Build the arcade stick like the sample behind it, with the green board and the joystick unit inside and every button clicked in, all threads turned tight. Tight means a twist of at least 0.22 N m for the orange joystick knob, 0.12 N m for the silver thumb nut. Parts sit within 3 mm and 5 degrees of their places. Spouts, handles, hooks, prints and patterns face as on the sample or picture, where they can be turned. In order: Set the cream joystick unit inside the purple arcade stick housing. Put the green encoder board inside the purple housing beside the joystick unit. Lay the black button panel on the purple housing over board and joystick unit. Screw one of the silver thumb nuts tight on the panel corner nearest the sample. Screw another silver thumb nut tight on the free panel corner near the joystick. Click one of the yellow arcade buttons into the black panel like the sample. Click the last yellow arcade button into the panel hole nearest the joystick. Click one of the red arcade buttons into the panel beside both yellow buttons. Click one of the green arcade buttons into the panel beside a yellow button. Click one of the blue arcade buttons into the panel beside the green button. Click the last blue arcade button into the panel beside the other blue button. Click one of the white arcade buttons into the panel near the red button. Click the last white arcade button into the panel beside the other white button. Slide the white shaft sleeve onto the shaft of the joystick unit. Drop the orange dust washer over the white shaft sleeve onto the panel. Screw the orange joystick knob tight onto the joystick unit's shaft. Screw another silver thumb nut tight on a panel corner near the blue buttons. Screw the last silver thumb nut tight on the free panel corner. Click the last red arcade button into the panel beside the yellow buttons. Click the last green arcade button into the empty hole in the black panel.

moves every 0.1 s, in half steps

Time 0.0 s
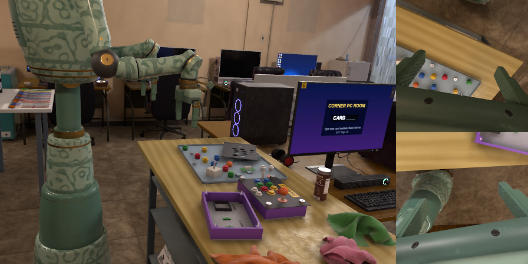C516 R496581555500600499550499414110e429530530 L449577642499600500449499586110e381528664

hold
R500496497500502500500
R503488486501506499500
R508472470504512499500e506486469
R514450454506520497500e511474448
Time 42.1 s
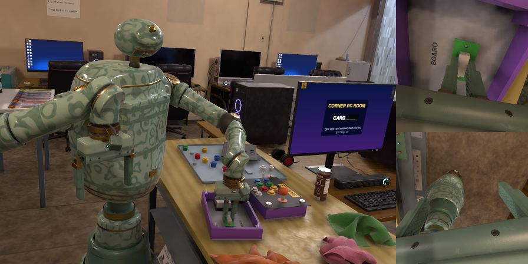C516 R453593432500600500427500432110e386567430 L539653511499600500400499491014e540586582

L499510501
L500506500
hold
hold
L500500500500500500510
hold
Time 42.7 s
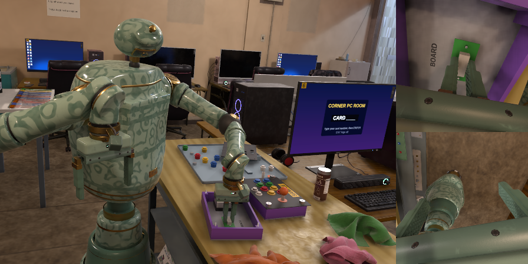C516 R453593432500600500427500432110e386567430 L539654511499600500400499491016e540587582

hold
hold
L499494501
L499474501500498500500
L501452501500494500500
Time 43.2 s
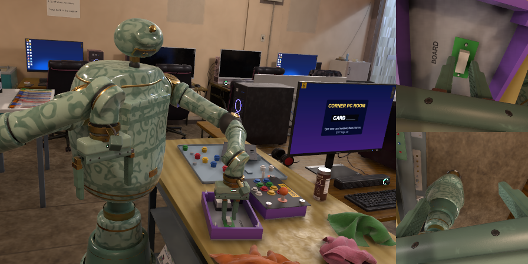C516 R453593432500600500427500432110e386567430 L539651511499600500401499489024e541586582

L501426501500478500500
L500408506500462500513
L505414531501452501500
L510432562501448501500
L515458588500446500500
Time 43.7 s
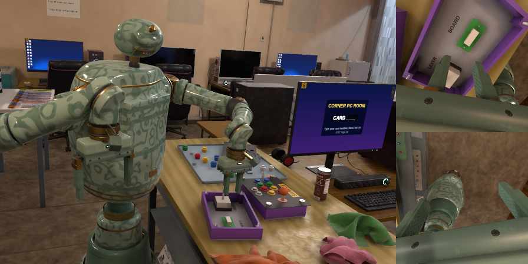C516 R453593432500600500427500432110e386567430 L541630520500600499412500452037e547571590

L518478602501444501500
L517490608501442501500
L519498609501440501500
L519500609501438501500
L519500606501438501500
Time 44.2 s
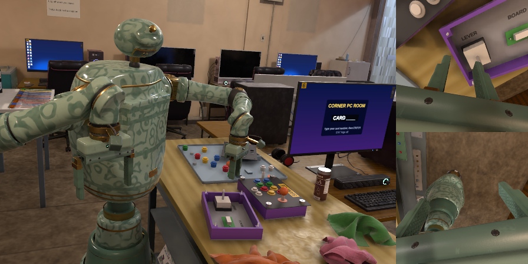C516 R453593432500600500427500432110e386567430 L546628550500600499452499412037e550565619

L520500608501436501500
L519500609501434501500
L519502609501434501500
L517502608503434500500
L519500609503434500500
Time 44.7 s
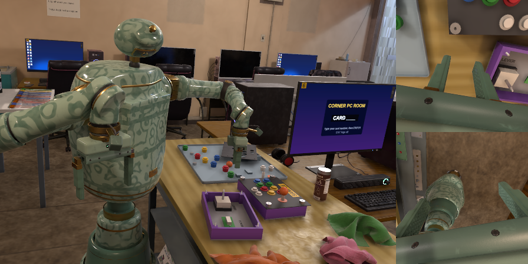C516 R453593432500600500427500432110e386567430 L551628579500600499513499401037e540562647

L519500606500434500500
L517500608500432500500
L517500608501434501500
L519500606501434501500
L519500606503434500500
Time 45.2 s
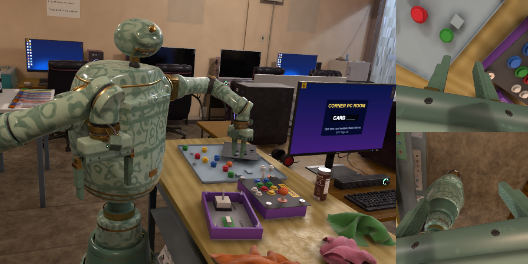C516 R453593432500600500427500432110e386567430 L556628609500600499571499429037e522560669

L519500606503436500500
L518500605500436500500
L519500604500436500500
L520498605503438500500
L520498605501440501500
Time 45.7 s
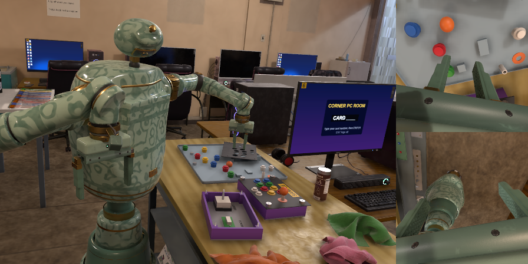C516 R453593432500600500427500432110e386567430 L561628639500600500599500483037e505558680

L519500606500440500500e461500518
L519500606501440499500e467502515
L518500605501442499500e476502509
L518500605501446501500e486500505
L518502605501448501500e497502503
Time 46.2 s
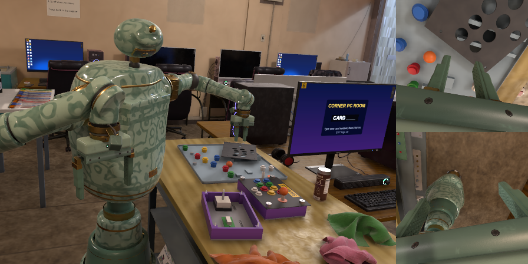C516 R453593432500600500427500432110e386567430 L566628669499600500592501538037e497558683

L522508604501450499500
L520518602501454499500
L516536589501466499500
L514550572503478500500
L509548541503490500500
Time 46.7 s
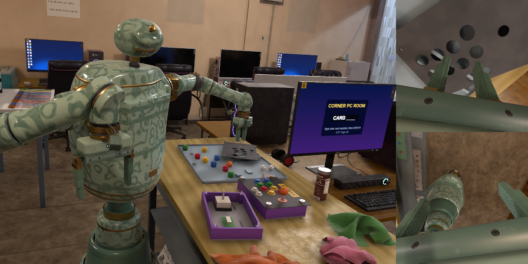C516 R453593432500600500427500432110e386567430 L570637693499600500574500567037e502559681

L504540513
L500522500
hold
L501500499
L501500499
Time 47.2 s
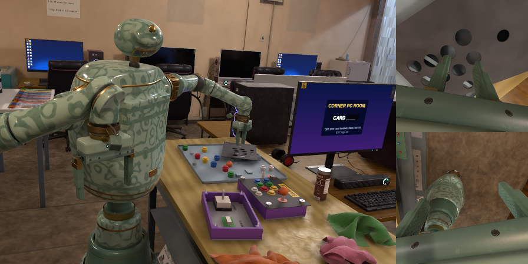C516 R453593432500600500427500432110e386567430 L570641694500600501575500567037e504559680

hold
hold
hold
L499500499
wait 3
L500514500
L499528499
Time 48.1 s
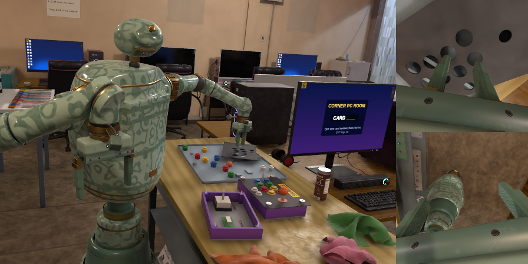C516 R453593432500600500427500432110e386567430 L570643693500600501575500566037e505560680

L499532499
L499534501
L499528501
L499520501
L500510500
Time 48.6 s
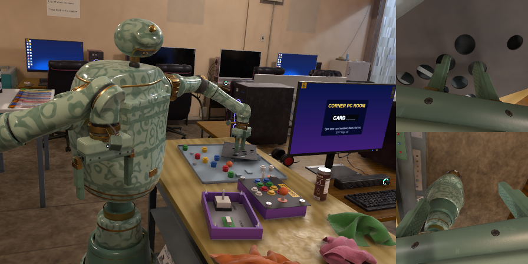C516 R453593432500600500427500432110e386567430 L570651693500600501575500567037e508561678

hold
hold
L500498500500500500464
hold
L500500500
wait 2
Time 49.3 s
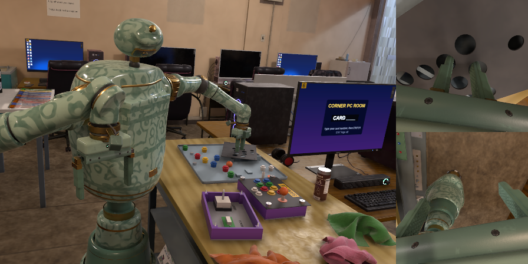C516 R453593432500600500427500432110e386567430 L570651693500600501575500566027e508561678

hold
L500476500
L499450496
L496428482
L491414464
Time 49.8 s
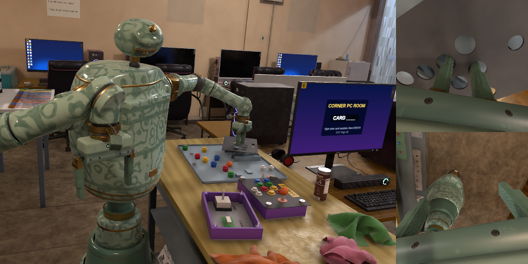C516 R453593432500600500427500432110e386567430 L569639690500600501575499567027e503559681

L487422440e461494518
L485440418499498501500e469500511
L482462403499496501500
L478478396499496501500
L478490393499496501500
